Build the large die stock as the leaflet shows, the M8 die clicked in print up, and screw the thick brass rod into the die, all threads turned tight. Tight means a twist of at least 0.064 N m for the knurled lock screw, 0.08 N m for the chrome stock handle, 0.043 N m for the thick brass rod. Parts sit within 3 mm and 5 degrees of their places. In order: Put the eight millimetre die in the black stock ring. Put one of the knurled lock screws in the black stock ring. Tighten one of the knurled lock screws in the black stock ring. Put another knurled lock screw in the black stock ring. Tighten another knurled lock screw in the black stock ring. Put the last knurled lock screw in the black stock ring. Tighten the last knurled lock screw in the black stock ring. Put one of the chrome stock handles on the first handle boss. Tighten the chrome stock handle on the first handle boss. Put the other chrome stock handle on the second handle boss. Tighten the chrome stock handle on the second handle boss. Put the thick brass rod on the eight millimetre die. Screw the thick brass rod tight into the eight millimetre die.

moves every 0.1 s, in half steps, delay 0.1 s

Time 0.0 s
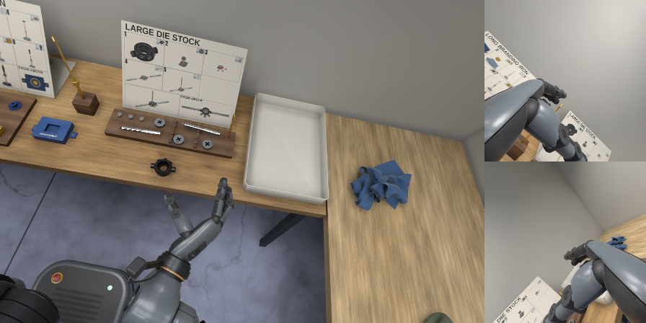C561 R504634299480518596597487522096t517487622i529606624m506607625r482607621e459698200 L381632353590502543543512410096t517513622i529394624m506393625r482393621e273605288

hold
B500500498
B500500493
B500500485
B500500477
R502500499 B500500470
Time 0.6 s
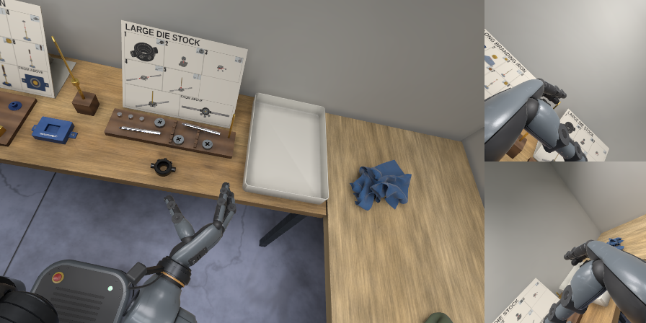C561 R506634296483518597597487520096t517487622i529606624m506607625r482607621e458698198 L385632353591502541540512409096t517513622i529394624m506393625r482393621e274605290

L503500500 B500500464
B500500459
B500500453
R500500497 B500500447
B500500441
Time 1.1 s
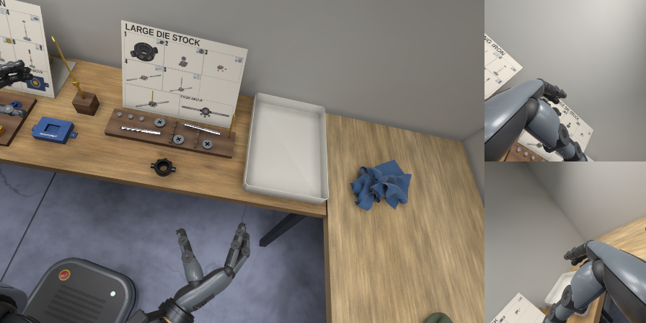C561 R514634275498518598599487504096t517487622i529606624m506607625r482607621e453698187 L404632351597502526526512404096t517513622i529394623m506393625r482393621e284605304

B500500437
L502500499 B500500432
B500500428
B500500425
B500500422
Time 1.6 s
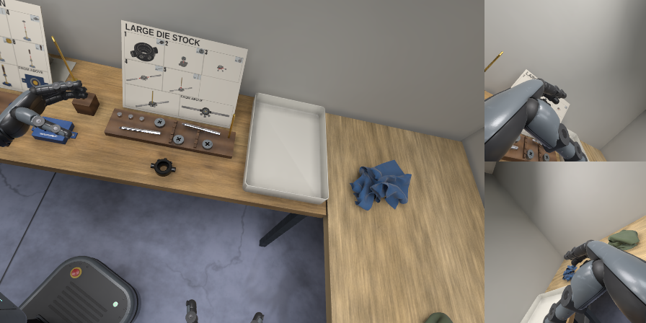C561 R521634239523518596597487479096t517487622i529606624m506607625r482607621e439698171 L434632341600502501500512401096t517513622i529394623m506393625r482393621e305605326

B500500420
B500500418
B500500417
B500500416
R499500498 B500500417
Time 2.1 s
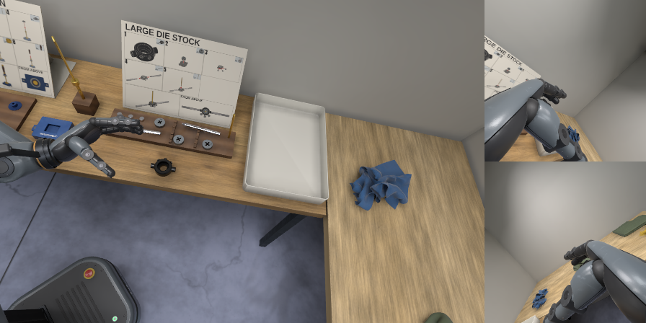C561 R517634195551518584586487450096t517487622i529606624m506607625r482607621e418698155 L465632319595502470470512405096t517513622i529394623m506393625r482393621e337605344

B500500417
B500500419
B500500421
B500500424
B500500427
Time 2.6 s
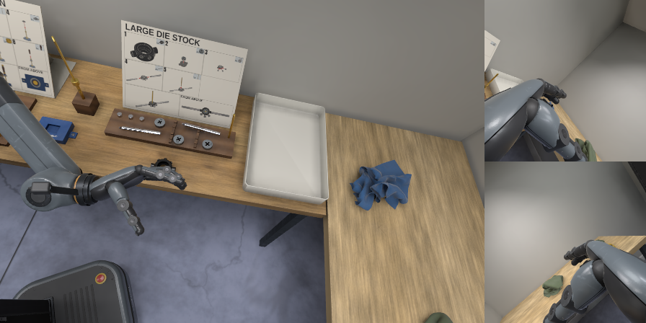C561 R499634155574518564567487427096t517487622i529606623m506607625r482607621e393698147 L487632289582502442442512419096t517513622i529394623m506393625r482393621e374605352

B500500431
B500500435
B500500440
R501500502 B500500446
B500500452
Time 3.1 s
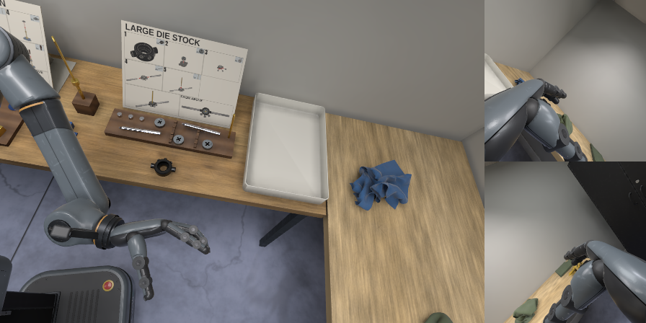C561 R476634128588518544546487412096t517487622i529606624m506607625r482607621e371698147 L498632260565502424424512436096t517513622i529394624m506393625r482393621e405605349

R501498502 B500500458
B500500464
B500500470
L500500503 B500500477
R501500502 B500500484
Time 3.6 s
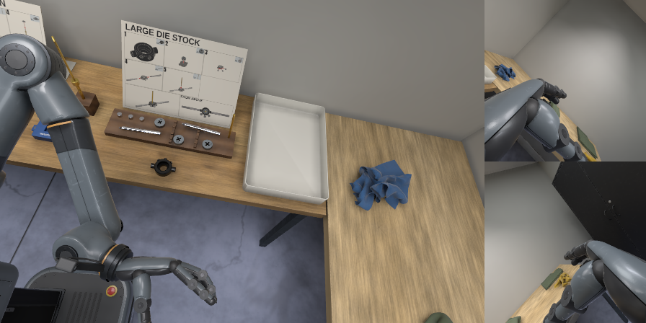C561 R460634115594518531533487406096t517487622i529606624m506607625r482607621e358698149 L501632242553502415416512448096t517513622i529394624m506393625r482393621e423605344

L500498503 B500500491
B502500497
B509500500
R503500500 B519500501
L507504499 B531500501
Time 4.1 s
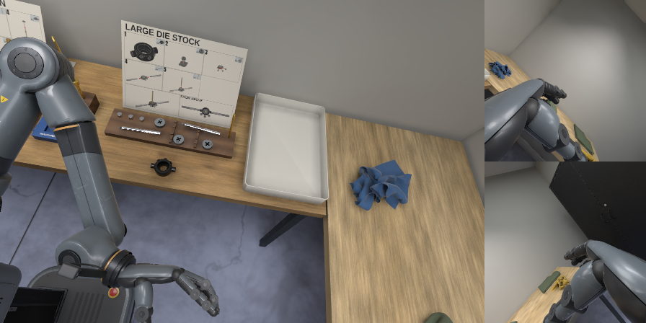C561 R459634113594517528531487406096t517487622i529606624m506607625r482607621e357698150 L503632240551501414415513450096t517513622i529394624m506393625r482393621e428605342

B542500501
B550500500
B556500500
B561500500
B564500500
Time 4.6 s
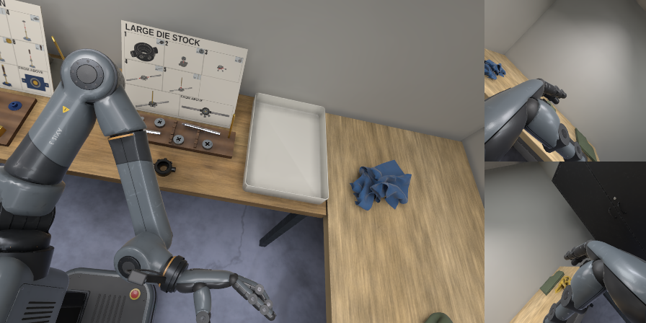C561 R487634111594518528531487406096t517487622i529606623m506607625r482607621e380698148 L530632238551502414415512450096t517513622i529394623m506393625r482393621e452605341

B565500500
B563500500
B559500500
B552500500
B544500500
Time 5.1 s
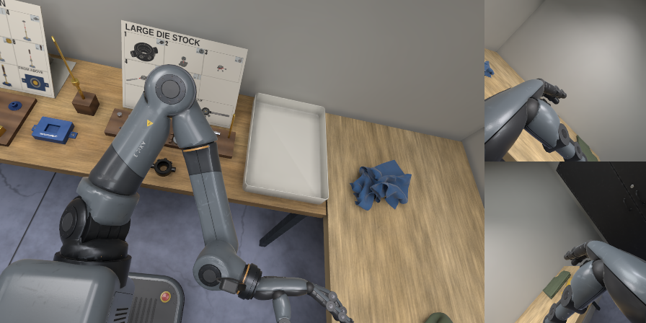C561 R522634109594518528531487406096t517487622i529606623m506607625r482607621e415698146 L565632236551502414414512450096t517513622i529394623m506393625r482393621e486605339

B535500500
B525500500
B513500500
B503500501
B499500506
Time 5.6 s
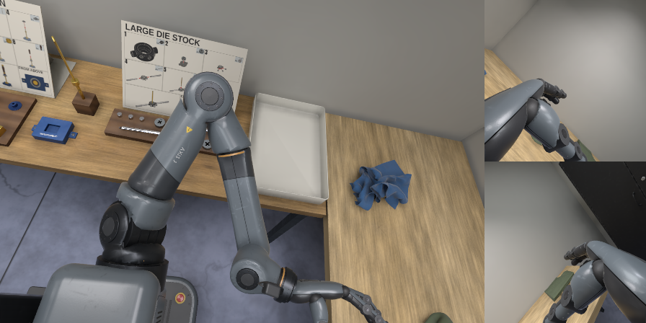C561 R536634108594518528531487406096t517487622i529606623m506607625r482607621e432698144 L579633235551502414414512450096t517513622i529394623m506393625r482393621e503605337

B499500514
B500500522
R507502502 L504502502 B500500529
B500500535
B500500541
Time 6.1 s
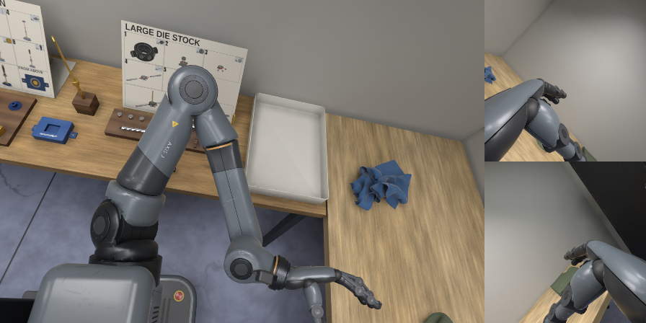C561 R544634114592518535538487408096t517487622i529606623m506607625r482607621e437698143 L577632244557502418418512443096t517513622i529394623m506393625r482393621e496605340

B500500547
B500500553
R501500502 L501502502e499508506 B500500558
B500500562
R500498503 L500500503 B500500567
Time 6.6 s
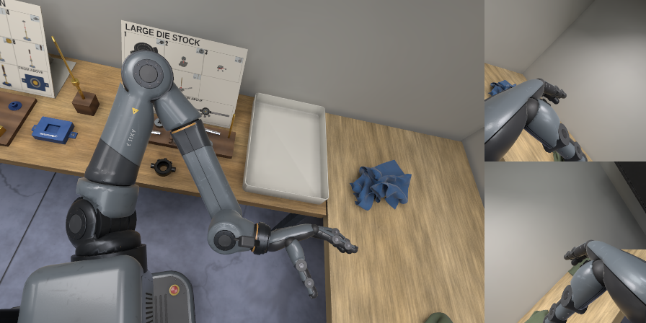C561 R564634134583518553555487417096t517487622i529606623m506607625r482607621e453698141 L571632267572502431431512428096t517513622i529394623m506393625r482393621e474606346

L498498501 B500500571
B500500575
B500500578
B500500581
R500500500 B500500582
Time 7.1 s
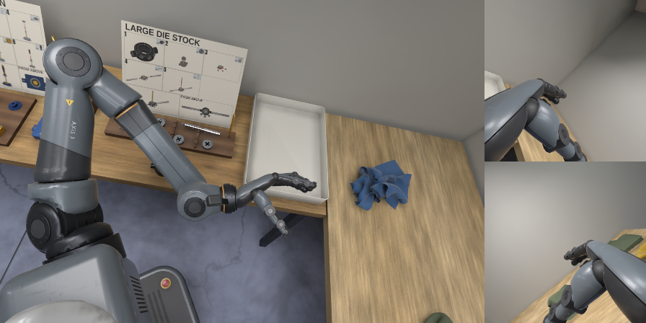C561 R585634168565518574576487436096t517487622i529606623m506607625r482607621e476698143 L555632298589502454454512412096t517513622i529394623m506393625r482393621e441606347

B500500583
R500500500 B500500584
B500500584
L498500501 B500500583
B500500582
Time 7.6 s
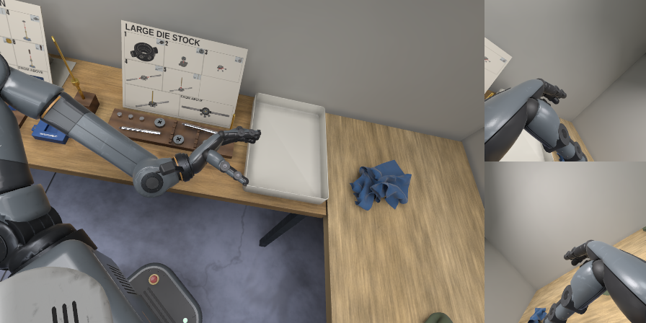C561 R597634211539518591592487463096t517487622i529606623m506607625r482607621e501698154 L527632325599502484484512402096t517513622i529394623m506393625r482393621e404606336

B500500580
B500500577
B500500574
B500500570
B500500566
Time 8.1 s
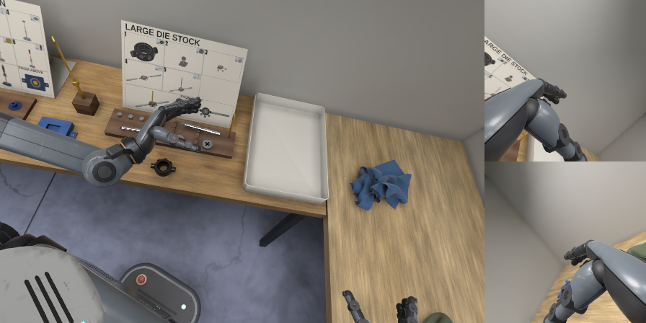C561 R596634253510518598599487492096t517487622i529606623m506607625r482607621e521698170 L495632342599502513513512402096t517513622i529394623m506393625r482393621e373606315

L502500499 B500500561
B500500556
B500500550
R502500499 B500500545
B500500538
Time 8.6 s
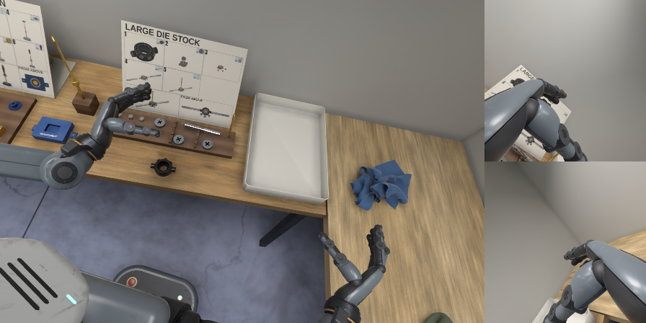C561 R586634283489518598598487513096t517487622i529606623m506607625r482607621e532698186 L469632347594502535534512407096t517513622i529394623m506393625r482393621e356606294

R500500497 B500500532
B500500525
L503498500 B500500518
R502500499 Le506490501 B500500511
L503500500
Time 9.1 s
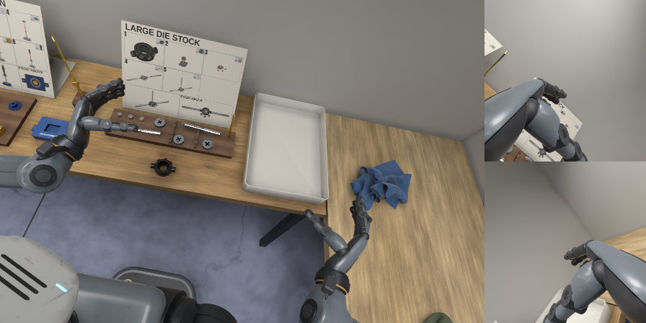C561 R580634295479518596596487523096t517487622i529606623m506607625r482607621e536698195 L457632348590502544544512411096t517513622i529394623m506393625r482393621e349606282

hold
hold
hold
B500500500
R500492500e500494500 L500494500e500494500
R500482500e500482500 L500480500e500482500
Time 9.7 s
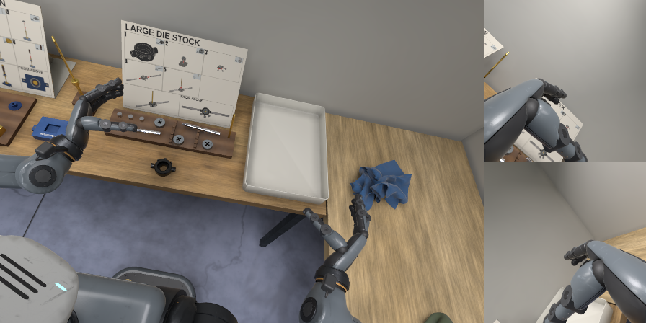C561 R580634296479518596596487524096t517487622i529606623m506607625r482607621e536698196 L457632348590502544544512411096t517513622i529394623m506393625r482393621e349605281

R500470500e499468498 L500468500e500468500
R500458500e503460500 L499458498e499460498
R500448500e511454501 L500450500e496458495
R500450500e510454500 L500450500e497460497
R500458500e502458499 L500456500e499458498
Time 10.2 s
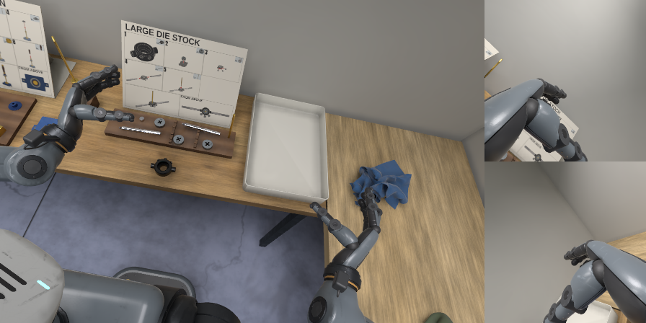C561 R580623296479518596596487524096t517487622i529606623m506607625r482607621e537689196 L457621348590502544544512411096t517513622i529394623m506393625r482393621e349596281

R500460500e498460501 L500460500e500458500
R499460498e498460501 L500462500e501458502
R500460500e500460500 L500460500e500460500
R500460500e500460500 L500460500e500460500
R500460500e497460500 L500462500e500460500
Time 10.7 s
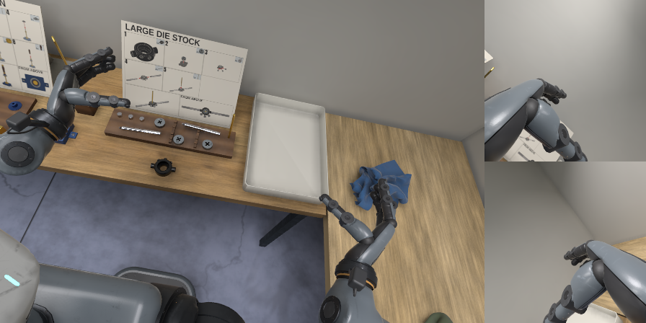C561 R580611296479518596596487524096t517487622i529606624m506607625r482607621e538677196 L457610348590502544544512411096t517513622i529394623m506393625r482393621e348585280

R500460500e497460500 L500460500e500460500
R500458500e500460500 L500458500e500458500
R500460500e498460501 L500460500e500458500
R500462500e497460500 L500462500e501460502
R500468500e489464499 L500468500e503460503
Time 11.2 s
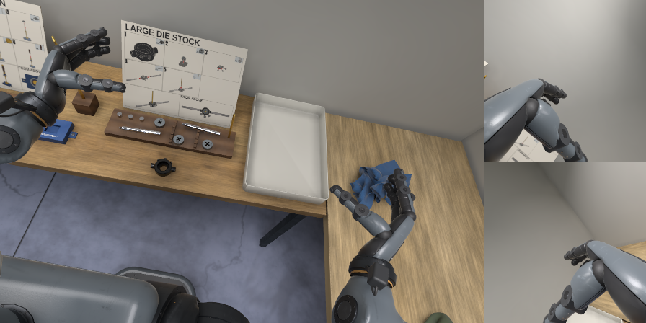C561 R580600296479518596596487524096t517487622i529606623m506607625r482607621e538666196 L457598348590502544544512411096t517513622i529394623m506393625r482393621e348574281

R500480500e484474500 L500480500e504468505
R500492500 L500492500
hold
hold
hold
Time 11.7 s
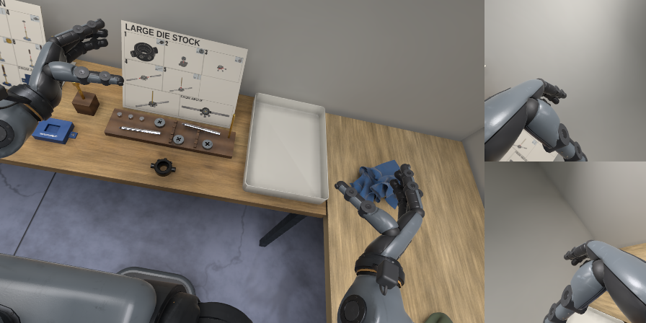C561 R580597296479518596596487524096t517487622i529606623m506607625r482607621e536661196 L457595348590502544544512411096t517513622i529394623m506393625r482393621e349567282

hold
hold
L497498503499498498500
L494496508496496495500
L487494516494494492500
L479490522491490489500
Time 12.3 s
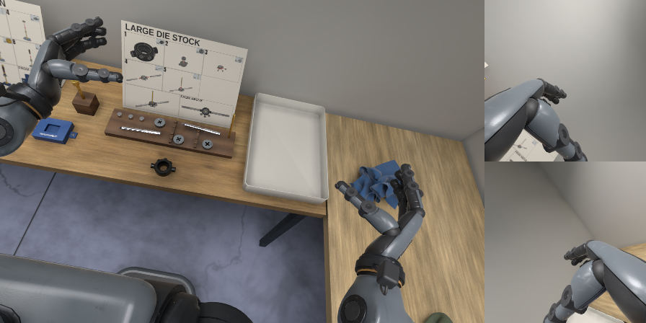C561 R580597296479518596596487524096t517487622i529606623m506607625r482607621e536661196 L456594350589500546546509412096t517513622i529394623m506393625r482393621e349567281

L472488529486486486500
L465488536482484481500
L456486541480480475500
L450488544477476472500
L445488543475474469500
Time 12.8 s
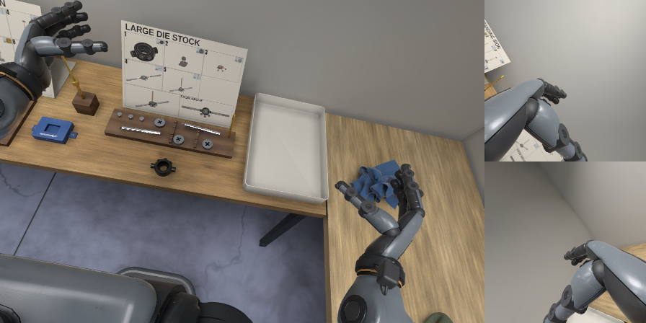C561 R580597296479518596596487524096t517487622i529606624m506607625r482607621e536661196 L446591359580493560558486420096t517513622i529394623m506393625r482393621e347568279

L438490544474474465500e492498484
L432496540470472460500
L430500537469468456500
L429506533466468453500
L431512526464468450500
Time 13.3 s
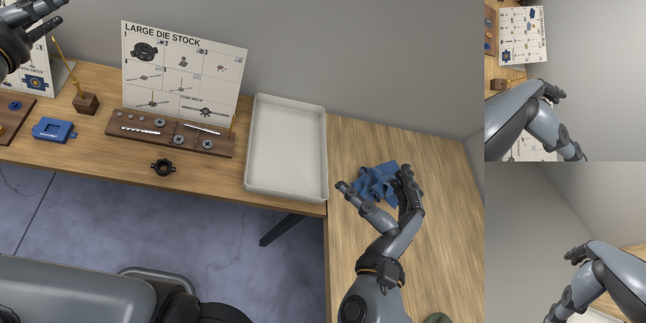C561 R580597296479518596596487524096t517487622i529606623m506607625r482607621e536660196 L427590371557487581562443447096t517513622i529394623m506393625r482393621e344569275

L433520516464468447500
L440526508463468445500
L448532499460468442500
L458536490458468439500
L466540484456468438500
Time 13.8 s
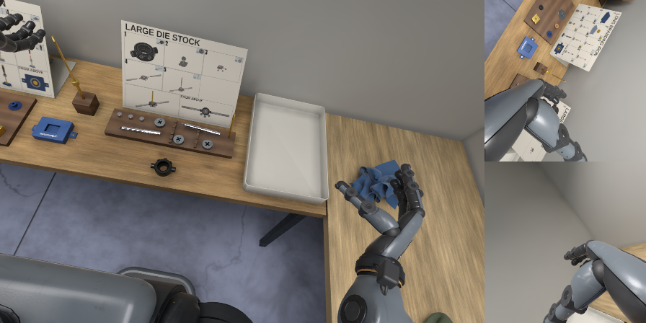C561 R580597296479518596596487524096t517487622i529606623m506607625r482607621e536660196 L409597374526497597529405490096t517513622i529394623m506393625r482393621e340573270

L472544476455466433500
L476548471453462424500e483534486
L476552471449452410500e477554485
L474560478442440395500e474578488
L477568488441436393500e477596491
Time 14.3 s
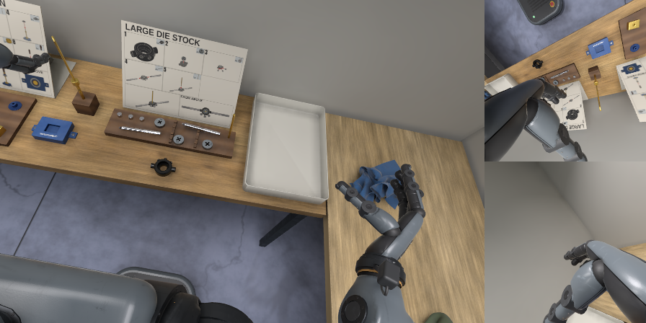C561 R580597296479518596596487524096t517487622i529606623m506607625r482607621e536660196 L401612367499534594450418529096t517513622i529394623m506393625r482393621e335582265

L489570499444440404500e487600503
L504574505446446415500e495602507
L524572507448454424500e506596516
L539564504448462431500e512592518
L551556502449470438500e519584523
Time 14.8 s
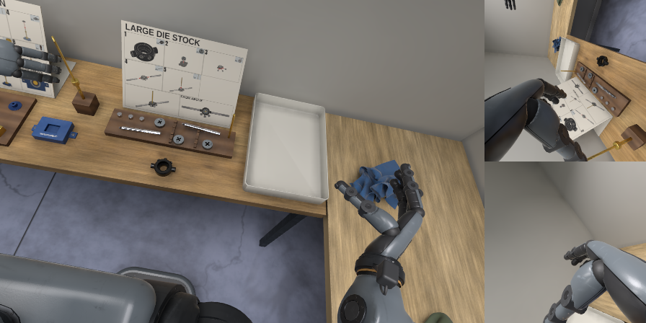C561 R580596296479518596596487524096t517487622i529606623m506607625r482607621e536661196 L403633366507578562400501510096t517513622i529394623m506393625r482393621e333609266

L558550501450476445500e523574525
L561540499455482454500e525564524
L561532496461488462500e525552524
L556524495466492468500e522544518
L547516495471494474500e520534515
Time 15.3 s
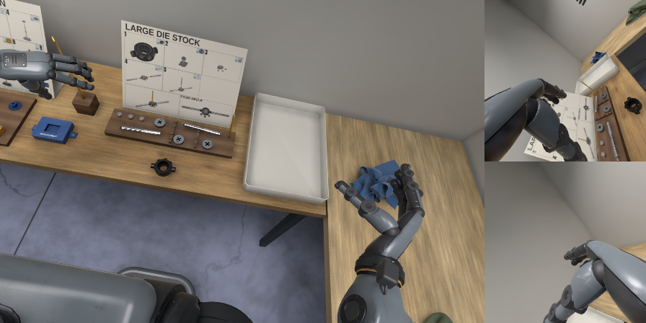C561 R580597296479518596596487524096t517487622i529606623m506607625r482607621e536660196 L421645365537589527411543482096t517513622i529394623m506393625r482393621e339628273

L535512495479496481500e515524511
L523508497487498487500e511518507
L512504498493498495500
L504500499
L502500499500500500500
